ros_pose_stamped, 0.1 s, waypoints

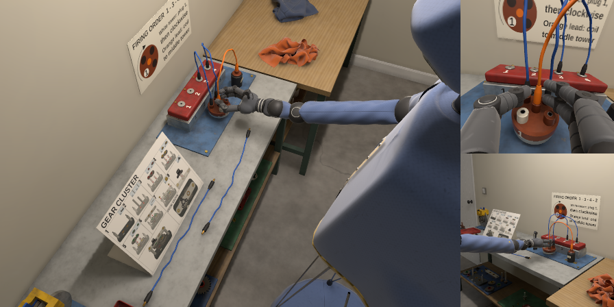R 928 -234 893, 92 37 -16, 38 -93 5, 22, tips 0 -23 177, 15 21 178, -15 21 178. Base. Camera 2 592 2148, 43 -41 -80, -69 -72 -1
pose: {position: {x: 0.9279, y: -0.2344, z: 0.8931}, orientation: {x: -0.745, y: -0.161, z: -0.639, w: 0.108}}
gripper: {position: 0.0218}
thumb: {thumb_x: 0.0000, thumb_y: -0.0230, thumb_z: 0.1766}
index: {index_x: 0.0152, index_y: 0.0213, index_z: 0.1781}
middle: {middle_x: -0.0152, middle_y: 0.0214, middle_z: 0.1783}
base: {forward: 0.0000, left: 0.0000, turn_left: 0.000}

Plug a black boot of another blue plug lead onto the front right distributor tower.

pose: {position: {x: 0.9176, y: -0.2384, z: 0.8984}, orientation: {x: -0.744, y: -0.158, z: -0.640, w: 0.109}}
gripper: {position: 0.0220}
thumb: {thumb_x: 0.0000, thumb_y: -0.0227, thumb_z: 0.1765}
index: {index_x: 0.0152, index_y: 0.0216, index_z: 0.1784}
middle: {middle_x: -0.0152, middle_y: 0.0222, middle_z: 0.1782}
